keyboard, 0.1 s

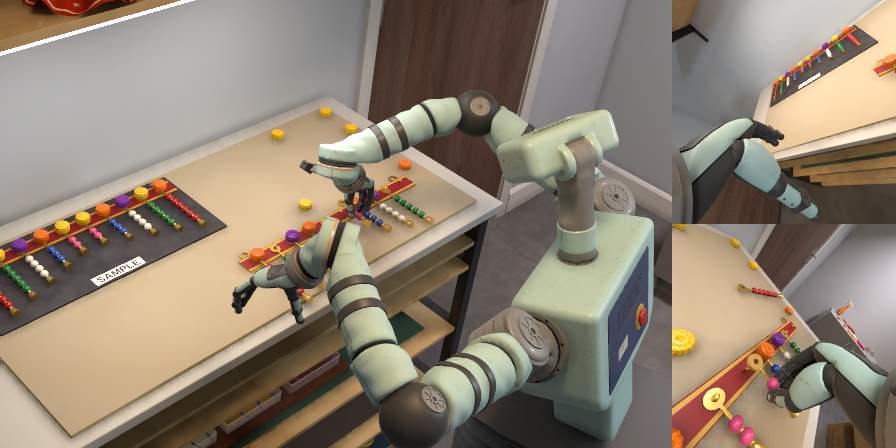R 148 1173 1568, 0 100 0, 66 0 75, 10, tips 13 28 105, 17 52 105, 3 50 106. L -13 1046 1111, 0 100 0, 97 0 -25, 81, tips 13 10 103, 18 -89 104, 3 -90 105. Base. Camera 1227, 5 61 79, 100 -9 0

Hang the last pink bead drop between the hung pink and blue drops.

R> a1 f6 s1 q1 x10 thumb -1 0 0 middle 0 -1 -1
